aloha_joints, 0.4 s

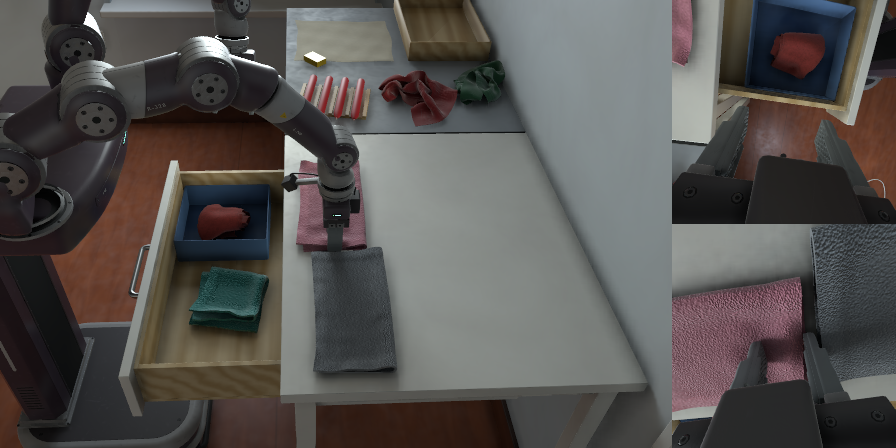R joints -14 63 8 67 4 43 11, 557 -55 155, -1 5 -100, -1 -100 -5, 39. L joints 21 16 22 116 23 37 -133, 347 244 273, -5 -28 -96, -100 3 4, 69. Torso joints 678. Base. Camera 493 -956 1015, 5 74 -67, 100 -5 2
[0.374, 0.277, 0.381, 2.028, 0.408, 0.645, -2.315, 0.73, -0.242, 1.093, 0.131, 1.165, 0.073, 0.746, 0.195, 0.41, 0.678, 0.000, 0.000, 0.000]

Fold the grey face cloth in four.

[0.374, 0.277, 0.380, 2.027, 0.407, 0.646, -2.314, 0.73, -0.255, 1.101, 0.131, 1.158, 0.071, 0.745, 0.209, 0.27, 0.678, 0.000, 0.000, 0.000]
